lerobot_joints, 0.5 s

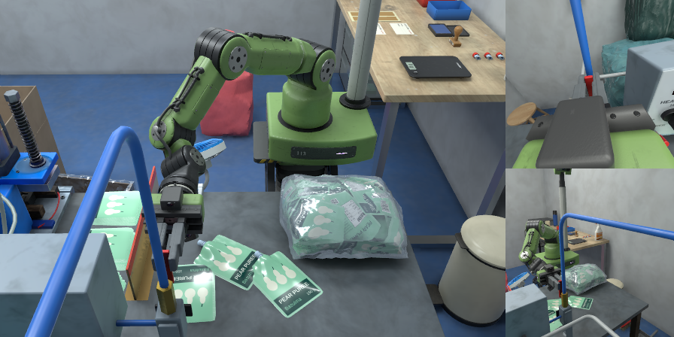R joints 44 61 2 79 -54 -33 -40, 632 -280 264, 100 -1 0, -1 -100 1, 14. Torso joints 171. Camera 1068 -150 788, -78 0 -63, 1 100 0
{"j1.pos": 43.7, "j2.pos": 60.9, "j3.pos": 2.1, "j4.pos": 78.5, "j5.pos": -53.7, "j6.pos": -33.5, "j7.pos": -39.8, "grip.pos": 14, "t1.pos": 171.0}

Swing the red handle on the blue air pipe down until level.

{"j1.pos": 39.4, "j2.pos": 60.0, "j3.pos": -3.5, "j4.pos": 81.6, "j5.pos": -56.0, "j6.pos": -38.1, "j7.pos": -58.7, "grip.pos": 0, "t1.pos": 170.9}
